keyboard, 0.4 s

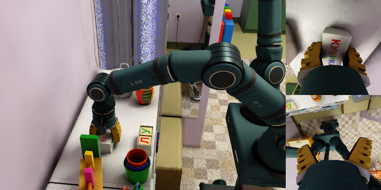R 198 262 990, 0 100 0, 10 0 99, 87. L -117 650 682, 0 100 0, -99 0 10, 48. Camera 679, 0 58 82, 100 -1 0

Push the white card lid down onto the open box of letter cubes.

L> d13 r40 s2 x5
